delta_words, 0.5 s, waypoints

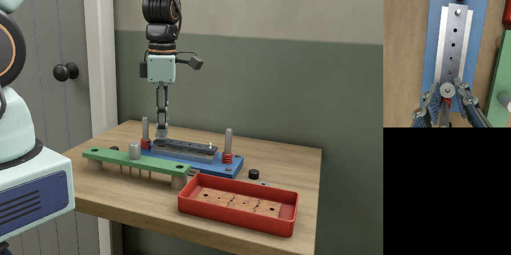R -63 272 802, 1 100 0, 3 0 -100, 25. Base. Camera 355, 1 31 95, 100 -3 0

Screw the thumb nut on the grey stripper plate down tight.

R left 1 near 3 cw 63 close 25 B500500500
